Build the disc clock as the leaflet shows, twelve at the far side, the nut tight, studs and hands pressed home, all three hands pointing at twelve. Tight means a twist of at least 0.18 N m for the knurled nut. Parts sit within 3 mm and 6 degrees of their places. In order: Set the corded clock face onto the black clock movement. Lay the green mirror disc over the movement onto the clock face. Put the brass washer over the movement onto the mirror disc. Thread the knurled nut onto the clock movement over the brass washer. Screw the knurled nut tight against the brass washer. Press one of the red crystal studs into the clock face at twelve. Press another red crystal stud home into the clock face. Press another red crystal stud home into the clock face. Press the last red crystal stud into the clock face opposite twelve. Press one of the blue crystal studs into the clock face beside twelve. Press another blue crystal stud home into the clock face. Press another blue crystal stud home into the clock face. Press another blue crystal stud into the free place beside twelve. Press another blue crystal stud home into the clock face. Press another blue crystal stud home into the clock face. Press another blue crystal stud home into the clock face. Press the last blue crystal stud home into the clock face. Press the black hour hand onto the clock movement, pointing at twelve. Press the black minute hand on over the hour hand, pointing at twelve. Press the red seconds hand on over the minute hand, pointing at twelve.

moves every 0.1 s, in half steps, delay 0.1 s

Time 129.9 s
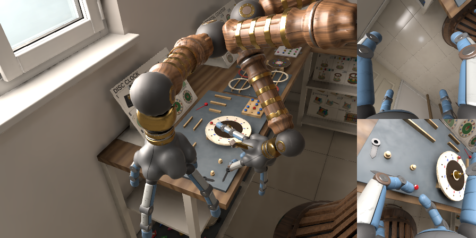C536 R530708459455570555577500564022t500479663i645500659m500521663r355500658e544589496 L477646371500600500548500588195t500610679i610500679m500390679r390500679e514592466

Ri502500498
hold
hold
R501498504488510503500i502500498m500499499
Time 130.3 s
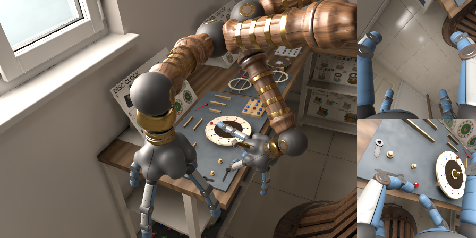C536 R530707458455570555577500564022t500479663i644500659m500521663r355500658e544589495 L477646371500600500548500588195t500610679i610500679m500390679r390500679e514592466

R500498506474524506500t500502499i501500499m500496498r501500501
R497498508461536509500t500502500i502500498m500498500r499500500
R496500510452546509500t500502499i502500498m500498499r500500501
R494500511449554508500t500501501i503500497m500500501r499500500
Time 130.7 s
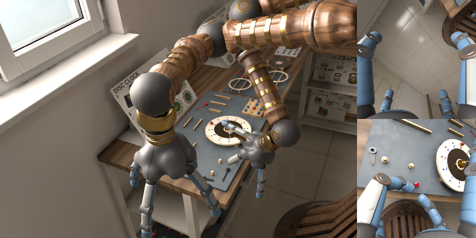C536 R530707459462580547588516545018t500481662i643500660m500519662r354500658e544590506 L477646371500600500548500588195t500610679i610500679m500390679r390500679e514592466

R494500511450560505500i504500496e529520614
R494498511451562500500e535524609
R494498511454564499500
R494500511457566496500i505500496
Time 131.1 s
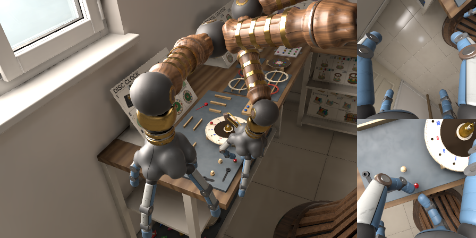C536 R529707460478593528596525493018t500482663i643500660m500519663r354500658e550594530 L477646371500600500548500588195t500610679i610500679m500390679r390500679e514592466

R494500511460566492500
R494500511465562488500i503500497
R496502510471556486500
R497500508478542489500e536528535
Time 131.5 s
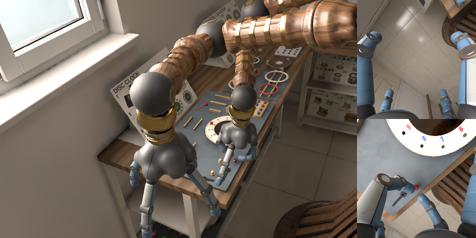C536 R527708462494600508581510443018t500482663i646500657m500519663r354500657e561604548 L477646371500600500548500588195t500610679i610500679m500390679r390500679e514592466

R498500505486526493500
R501500502494512496500
hold
hold
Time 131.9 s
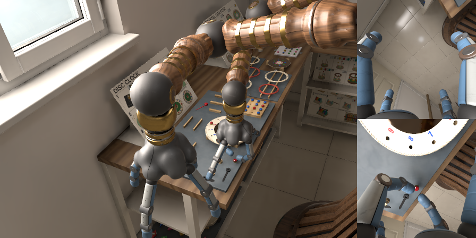C536 R527708462500600500570500429018t500482663i646500657m500519663r354500657e566608554 L477646370500600500548500588195t500610679i610500679m500390679r390500679e514592466

hold
R502508499
R502518499
R502518499
R503512501
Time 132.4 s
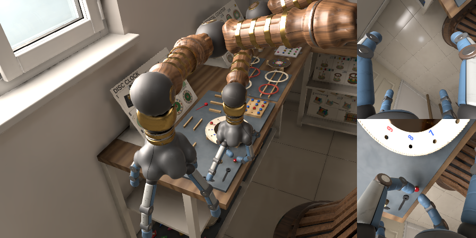C536 R527711462500600500570500429018t500482663i646500657m500519663r354500657e567610553 L477646371500600500548500588195t500610679i610500679m500390679r390500679e514592466

hold
hold
Rt500503500m500497500
Rt500506500m500495500
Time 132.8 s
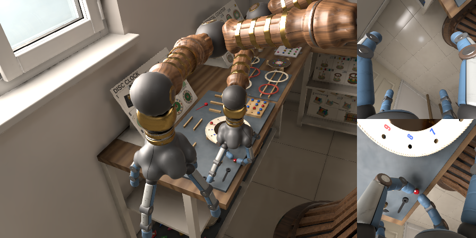C536 R527712462500600500570500429018t500482663i646500657m500519663r354500657e567610553 L477646371500600500548500588195t500610679i610500679m500390679r390500679e514592466

Rm500495500
Rt500506499m500494499
Rt500506500m500494500
Rt500501499i499500501m500498498
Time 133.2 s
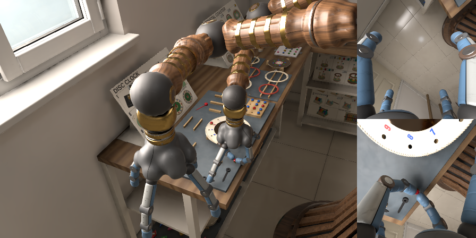C536 R527712462500600500570500429007t500488663i646500657m500514663r354500657e567610553 L477646371500600500548500588195t500610679i610500679m500390679r390500679e514592466

Rt500503497i496500504m500494495r504500503
Rt500503496i493500506m500494494r507500506
Rt500505496i493500506m500492495r508500506
Ri492500506r508500506
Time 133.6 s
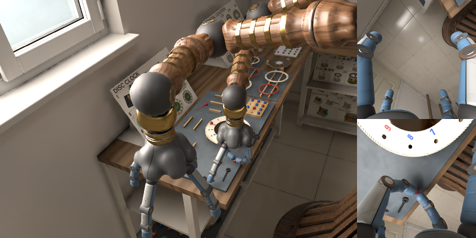C536 R527712462500600500570500429007t500488663i642500661m500514663r359500661e567610553 L477646371500600500548500588195t500610679i610500679m500390679r390500679e514592466

Rt500506496i492500506m500491494r508500506
Ri492500506m500490493r508500505
Ri492500505r508500505
R503498501i492500505r508500505
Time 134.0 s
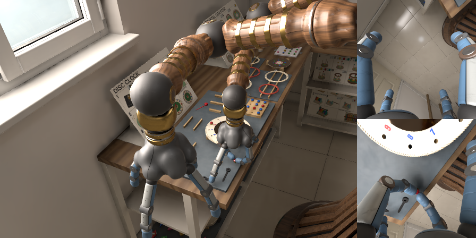C536 R527712462500600500570500429006t500488664i634500667m500514664r367500668e567610553 L477646371500600500548500588195t500610679i610500679m500390679r390500679e514592466

R503488501i492500505r508500505
R501474502500504500500i492500505r508500504
R495462515500522500500t500507495r509500504
R489460532500544500500
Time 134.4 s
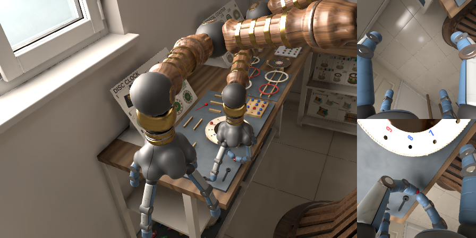C536 R527709462500600500570500428006t500488664i624500674m500514663r377500673e567609554 L477646371500600500548500588195t500610679i610500679m500390679r390500679e514592466

R479472560500564500500i499500500r505500503e529502540
R467486584500578500500
R462496593500580500500
R466498587500576500500i497500501
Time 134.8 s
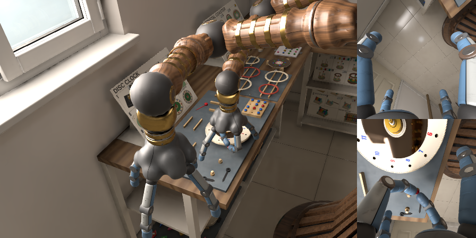C536 R522703474500600500531500405006t500488664i620500675m500514664r384500677e573610562 L477646371500600500548500588195t500610679i610500679m500390679r390500679e514592466

R475498566501558502500
R485498543501536502500i496500502
R495500519502516499500
R500500506502504499500
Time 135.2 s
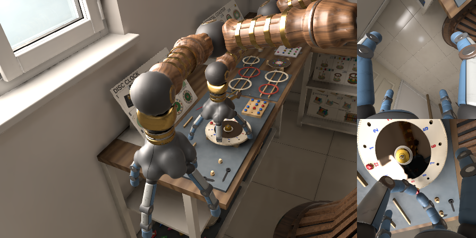C536 R515703489500600499487499401006t500488664i618500676m500514664r385500677e581614568 L477646371500600500548500588195t500610679i610500679m500390679r390500679e514592466

hold
R502498499501500502500
hold
hold
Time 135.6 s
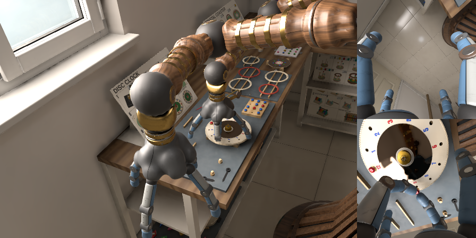C536 R515703490500600500485500401006t500488664i616500677m500514664r385500677e581614568 L477646371500600500548500588195t500610679i610500679m500390679r390500679e514592466

R502506499e495496498
R502512499
R503512501
R504508499
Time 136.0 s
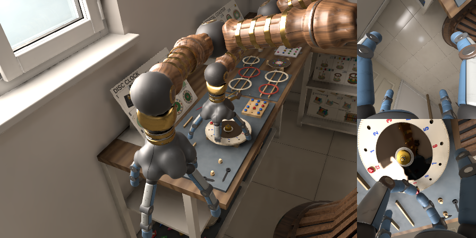C536 R515705490500600500484500401006t500488664i616500677m500514664r385500677e581614568 L477646371500600500548500588195t500610679i610500679m500390679r390500679e514592466

R502504499
hold
hold
hold
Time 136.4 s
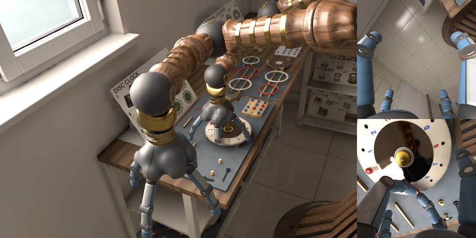C536 R515706490500600500485500401006t500488664i616500677m500514664r385500677e581615568 L477646371500600500548500588195t500610679i610500679m500390679r390500679e514592466

R503504501
R503510501
R503512501
R502512499
hold
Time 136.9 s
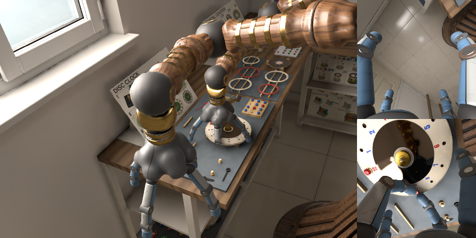C536 R515708490500600500485500401006t500488664i616500677m500514663r385500677e581615567 L477646371500600500548500588195t500610679i610500679m500390679r390500679e514592466

R502510499
Rm500491494
hold
Rt500505497m500493496
R502504499t500502499m500497499
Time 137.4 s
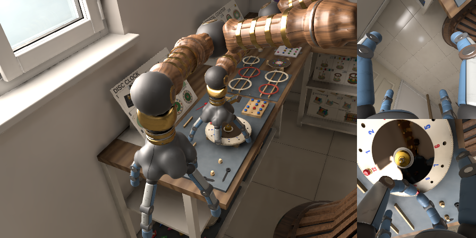C536 R515708490500600500485500401007t500488663i616500677m500514663r385500677e581616567 L477646371500600500548500588195t500610679i610500679m500390679r390500679e514592466

R502498499t500499500m500500501
R502496499t500498500m500501500
R502492499t500497500m500503500
R503482501t500495500i505500497m500505500r494500497
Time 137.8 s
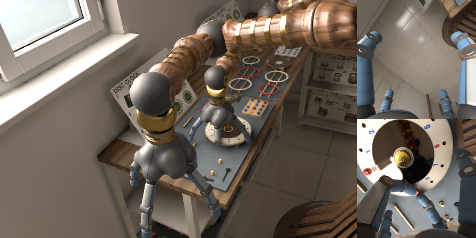C536 R515708490500600500485500401007t500487663i616500677m500514663r385500677e581616567 L477646371500600500548500588195t500610679i610500679m500390679r390500679e514592466

R506474504t500495500i517500491m500504500r483500491
R517468515500498500500i519500489r483500491
R530466531500496500500i518500489r484500490
R551478557500492500500i512500491r486500489e546480555
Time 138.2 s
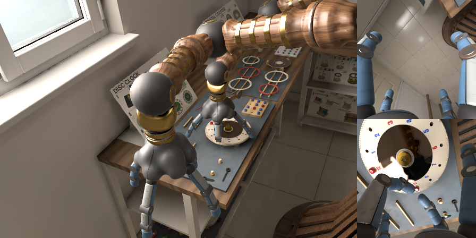C536 R516703491500600500485500401017t500482663i630500670m500519663r371500670e582614570 L477646370500600500548500588195t500610679i610500679m500390679r390500679e514592466

R573492579500490500500i510500491r488500490e571480570
R582498592499488498500i507500494r491500493e588482574
R585500593499488498500e593480570
R585500593499488498500e595474565
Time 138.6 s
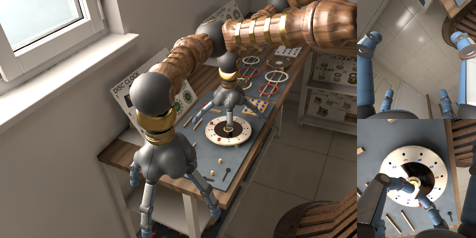C536 R529700507499600500492500400018t500481663i643500660m500519663r356500659e597610584 L477646371500600500548500588195t500610679i610500679m500390679r390500679e514592466

R584500591501488497500e597470560
R584498591501488497500e597464554
R581500588501488497500e597464547
R575510584502490499500e590466537
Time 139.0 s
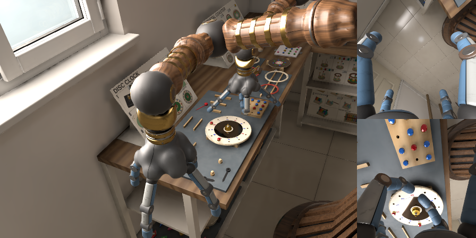C536 R550700530499600500503500400018t500481663i646500658m500519663r354500658e625601601 L477646371500600500548500588195t500610679i610500679m500390679r390500679e514592466

R565520571500492500500
R541530542499496498500
R515534516
R502522499
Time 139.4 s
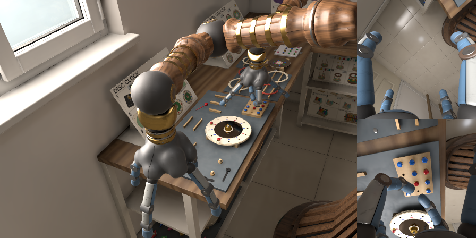C536 R561704543499600500508500400018t500481663i646500658m500519663r354500658e637598605 L478646371500600500548500588195t500610679i610500679m500390679r390500679e514592466

R499506496
hold
hold
hold
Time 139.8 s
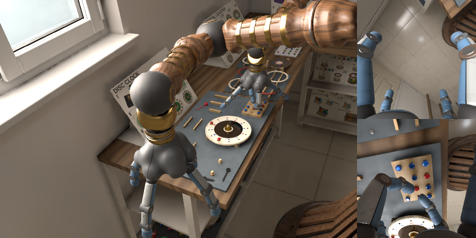C536 R561707543500600500508500400018t500481663i646500658m500519663r354500658e637600604 L477646371500600500548500588195t500610679i610500679m500390679r390500679e514592466

hold
hold
R499498496
hold
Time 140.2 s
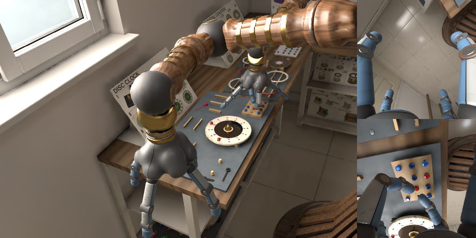C536 R560707543500600500508500400018t500481663i646500658m500519663r354500658e636600604 L477646371500600500548500588195t500610679i610500679m500390679r390500679e514592466

hold
hold
R504510499
R504520499
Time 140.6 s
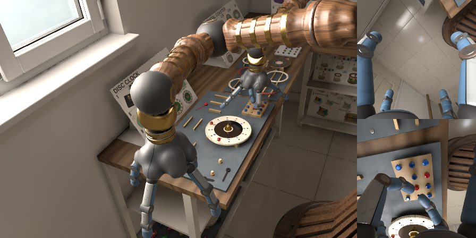C536 R560707543500600500508500400018t500481663i646500658m500519663r354500658e636600604 L477646371500600500548500588195t500610679i610500679m500390679r390500679e514592466

R501518497
R501510497
R501504497
hold
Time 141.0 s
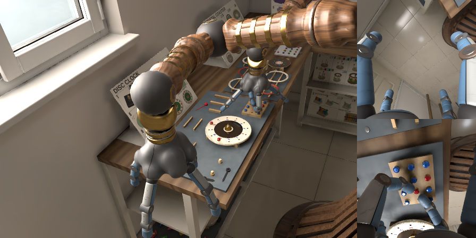C536 R561711542500600500508500400018t500481663i646500658m500519663r354500658e636602603 L477646371500600500548500588195t500610679i610500679m500390679r390500679e514592466

R502500499t500503500m500497500
Rt500505500m500495500
Rt500505500m500495500
Rt500505500m500494500
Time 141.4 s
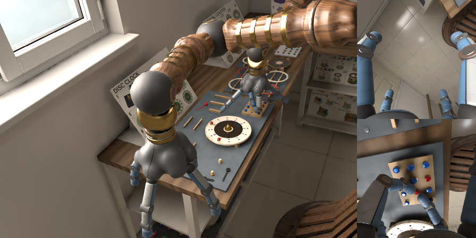C536 R561711543500600500508500400010t500486663i646500658m500515663r354500658e636602603 L477646371500600500548500588195t500610679i610500679m500390679r390500679e514592466

Rt500505500m500494500
Rt500501499m500498498
Rt500503497i497500503m500495495r502500502
Rt500503496i494500505m500494494r505500504
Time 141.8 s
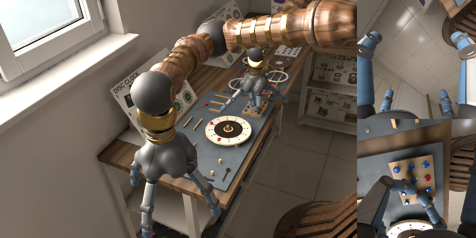C536 R561711543500600500508500400007t500487664i645500658m500513664r354500658e636602603 L477646371500600500548500588195t500610679i610500679m500390679r390500679e514592466

Rt500504497i493500506m500494496r506500505
Rt500505497i493500505m500493496r507500506
Ri492500506m500492495r508500506
Rt500506496i492500506m500491494r508500506
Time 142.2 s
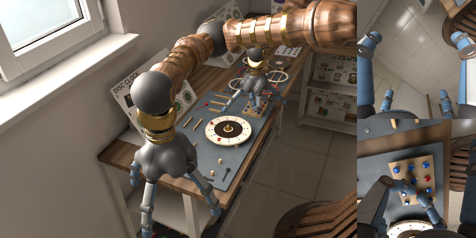C536 R561711543500600500508500400007t500487663i637500665m500513663r361500664e636602603 L477646371500600500548500588195t500610679i610500679m500390679r390500679e514592466

Ri492500505r507500505
R501498497i492500505r508500505
R501486497i493500504
R499474496i492500504r506500503
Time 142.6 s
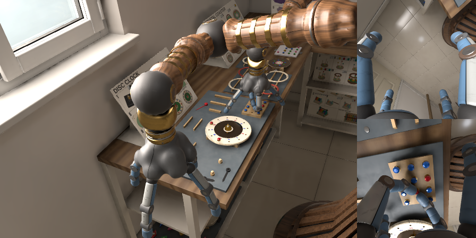C536 R561710542500600500508500400007t500487663i627500672m500513663r372500671e636601603 L477646371500600500548500588195t500610679i610500679m500390679r390500679e514592466

R486466486500512500500i493500504r506500503
R471464471500524500500i494500503r506500503
R448476452500536500500i495500502r506500503
R428490439500542500500
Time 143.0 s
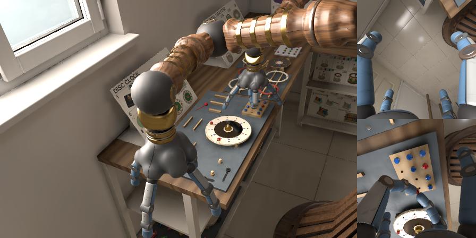C536 R554704537500600500491500400007t500487663i619500676m500513663r379500675e631604601 L477646371500600500548500588195t500610679i610500679m500390679r390500679e514592466

R424498434500542500500i497500501r504500502
R430500440502538499500
R451500453503530501500
R470498469501518502500e466516479
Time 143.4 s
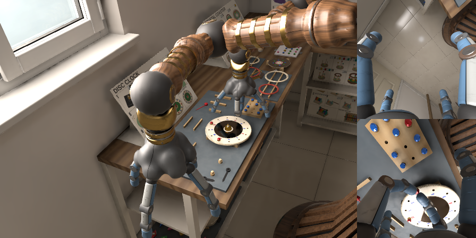C536 R540704525501600500465501406007t500487663i616500677m500513663r383500677e618612594 L477646371500600500548500588195t500610679i610500679m500390679r390500679e514592466

R486498486499508503500
R497498497
hold
hold
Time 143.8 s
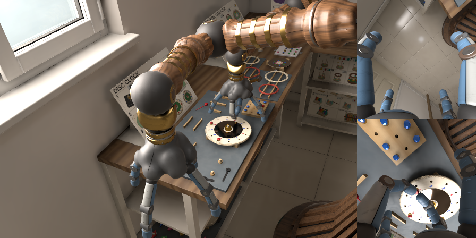C536 R537704522500600500460500409007t500487663i616500677m500513663r383500677e614615591 L477646371500600500548500588195t500610679i610500679m500390679r390500679e514592466

R502506499
R504512499
R504512500
R503510501
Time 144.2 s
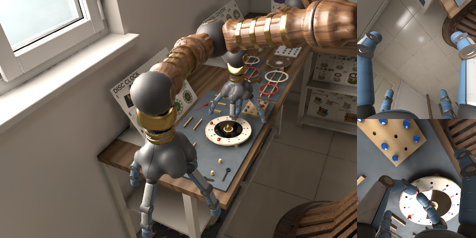C536 R538705522500600500460500408007t500487663i616500677m500513663r383500677e614615590 L477646371500600500548500588195t500610679i610500679m500390679r390500679e514592466

hold
hold
hold
R502504499
R502510499
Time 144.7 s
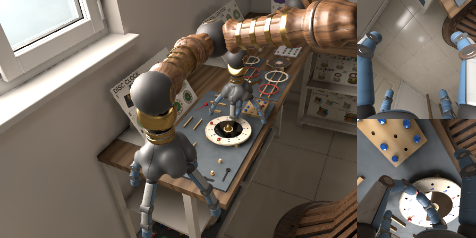C536 R538707523500600500460500408007t500487663i616500677m500513663r383500677e615616590 L477646371500600500548500588195t500610679i610500679m500390679r390500679e514592466

R502514499
R502512499
R502512499
hold
